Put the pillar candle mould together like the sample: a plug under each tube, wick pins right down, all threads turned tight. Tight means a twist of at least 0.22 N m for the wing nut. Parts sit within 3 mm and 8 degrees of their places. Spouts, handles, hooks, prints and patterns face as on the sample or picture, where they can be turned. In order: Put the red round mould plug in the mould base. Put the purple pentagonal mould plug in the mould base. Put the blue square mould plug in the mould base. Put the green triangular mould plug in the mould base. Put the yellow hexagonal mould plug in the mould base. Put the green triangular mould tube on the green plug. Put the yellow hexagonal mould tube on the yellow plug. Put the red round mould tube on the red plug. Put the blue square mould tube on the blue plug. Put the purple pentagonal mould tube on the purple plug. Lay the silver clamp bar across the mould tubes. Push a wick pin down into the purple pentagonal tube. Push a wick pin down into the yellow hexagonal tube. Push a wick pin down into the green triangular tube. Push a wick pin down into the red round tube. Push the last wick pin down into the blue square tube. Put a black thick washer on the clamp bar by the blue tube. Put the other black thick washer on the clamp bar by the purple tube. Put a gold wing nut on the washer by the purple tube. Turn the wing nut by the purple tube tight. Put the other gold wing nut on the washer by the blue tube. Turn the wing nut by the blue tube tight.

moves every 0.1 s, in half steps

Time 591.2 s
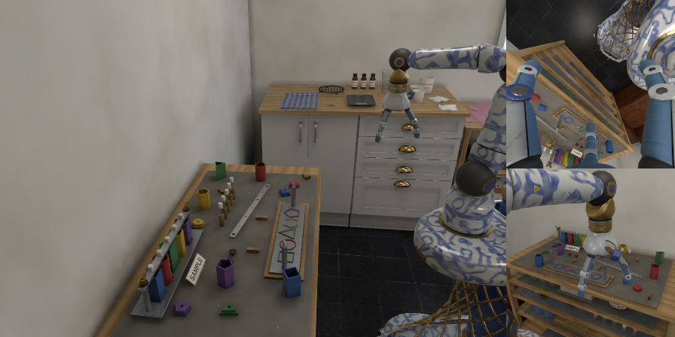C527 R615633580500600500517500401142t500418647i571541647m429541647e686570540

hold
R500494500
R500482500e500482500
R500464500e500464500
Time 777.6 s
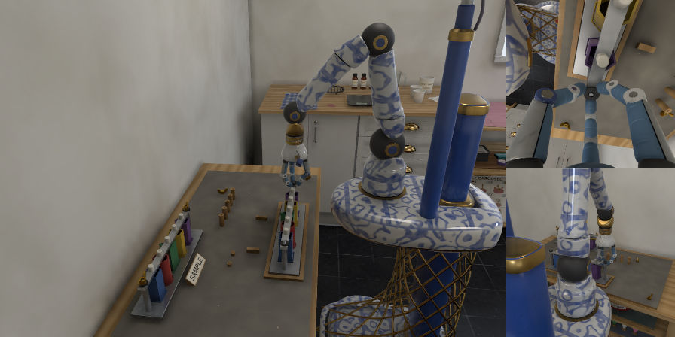C527 R528667560501600500409501542018t500484646i516509647m485509647e587549556

Rt500499500i501501500m499501500
Rt500498500i502501500m499502500
Rt500497500i503502500m498502500
Rt500494500i506504500m495503500
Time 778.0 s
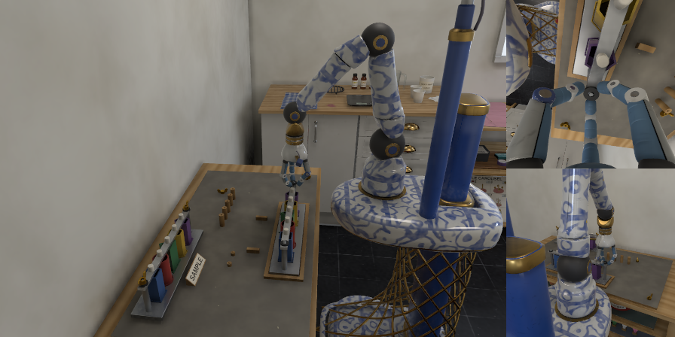C527 R528668560501600500409501542024t500481647i517510647m483510647e587549556

Ri506504500
Ri506503500
Ri501500500
Ri499499500
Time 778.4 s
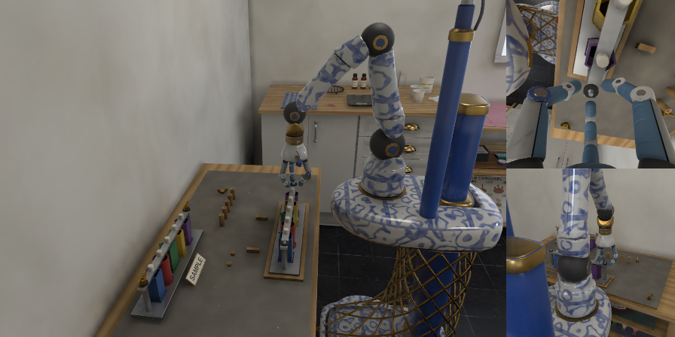C527 R528668560501600500409501542034t500476647i523513647m479513647e587549556

Ri498499500
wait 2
R504482510500502500500
R508470523500506500500t500501500m501499499
R519484556500518500500i499499500
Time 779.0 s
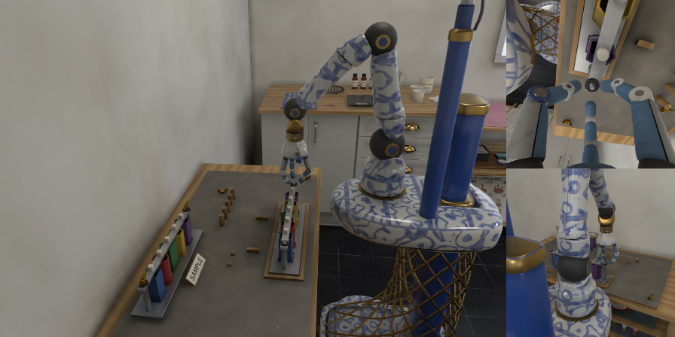C527 R528664562500600500410500543033t500476647i522512646m479512647e590549556

R529508586499528498500m501499500
R534520602499532498500
R533522604502532499500
R535522603502532499500
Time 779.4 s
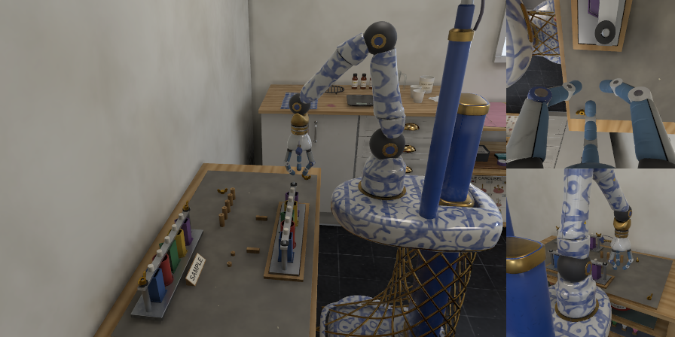C527 R535667582501600499421501562031t500477647i521512646m480512647e589549559

R535524606502534499500
R535524606502534499500
R535524603502534499500
R532532598503530501500
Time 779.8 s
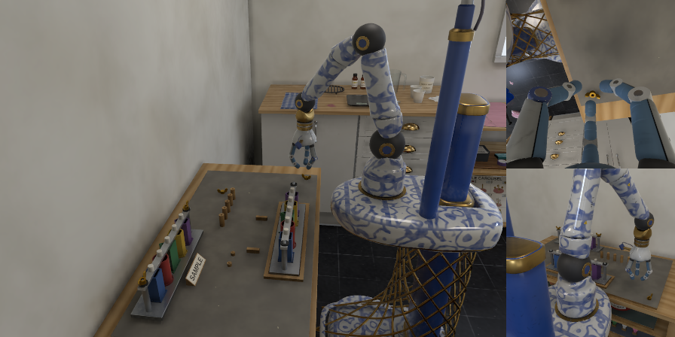C527 R542672604501600498439502579031t500477647i521512646m480512647e582551566

R529540586503526501500
R518544555502518499500
R506542525
R502528506
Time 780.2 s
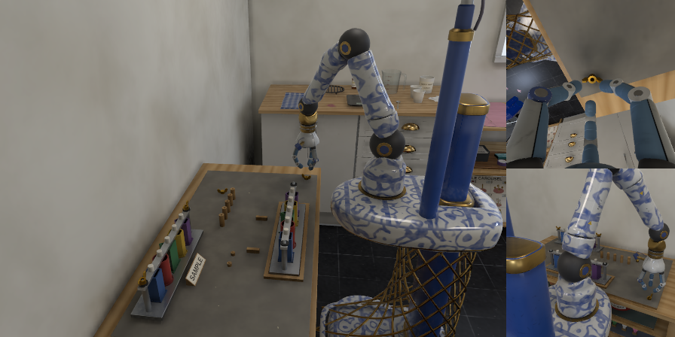C527 R546681616501600498450502587031t500477647i521511646m480512647e573555574

hold
hold
hold
hold
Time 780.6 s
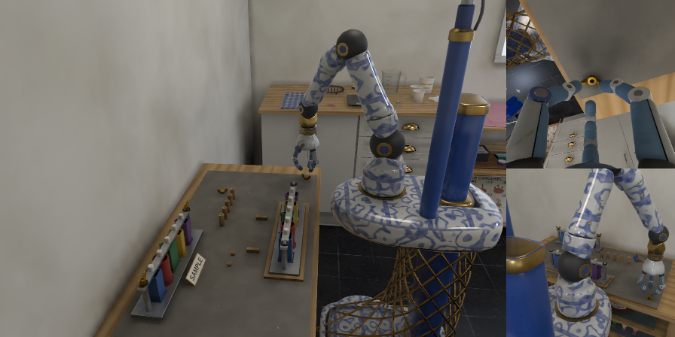C527 R546682616501600499450501586031t500477647i521511646m480512647e573556574

hold
R497514499
R496530500501500502500
R496540500
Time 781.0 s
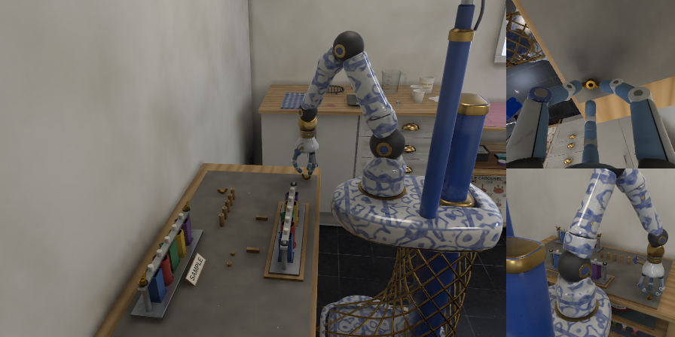C527 R545686616500600499450501587031t500477647i521511646m480512647e571557576

R498540501
R500532500
R500522500
R499512498
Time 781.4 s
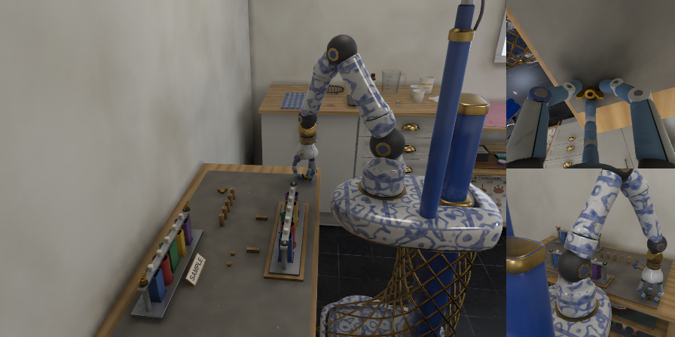C527 R545693616500600499450501586031t500477647i521511646m480512647e566560580

R500504500
hold
Rt500503500i498499500m503498500
Rt500505500i496498500m505497500
Rt500505500i496498500
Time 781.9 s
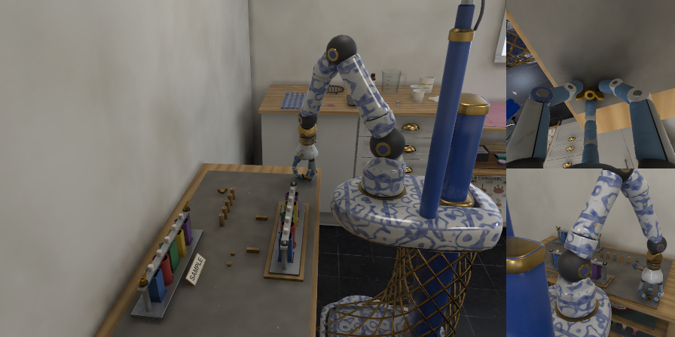C527 R545693616500600499450501587026t500479647i519511646m482510647e566560580

Rt500505500i496498500m505497500
Rt500505500i496498500m505497500
Rt500505500i496498500m505497500
Rt500505500i496498500
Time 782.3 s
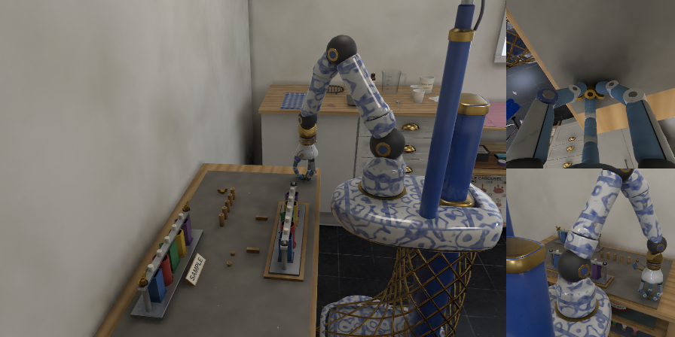C527 R545693616500600499450501587016t500485647i515508647m486508648e566560580

Rt500500499i495498500m501500499
Rt500499499i495497500
Ri494497499
Ri494497499
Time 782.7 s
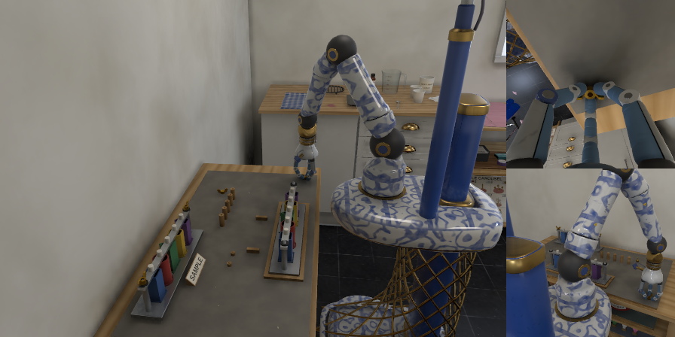C527 R545693616500600499450500586014t500484647i512506648m486508647e566560580

Ri496498499
Rt500503499i495497497m506497497
Rt500507497i491495494m511495495
R500496500t500509496i488494492m514493493
